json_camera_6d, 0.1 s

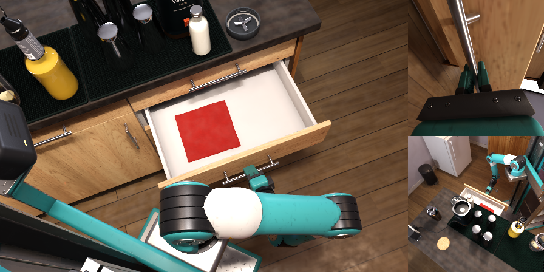R 155 119 1251, -28 -60 75, -23 -72 -66, 12. Camera 1238, -9 -40 -91
{"arm": {"position": [0.155, 0.119, 1.251], "rotation": [-0.933, 0.353, -0.067, -0.225, -0.721, -0.655], "gripper": 0.012}}

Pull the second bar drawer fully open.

{"arm": {"position": [0.174, 0.165, 1.228], "rotation": [-0.936, 0.347, -0.060, -0.226, -0.722, -0.654], "gripper": 0.000}}
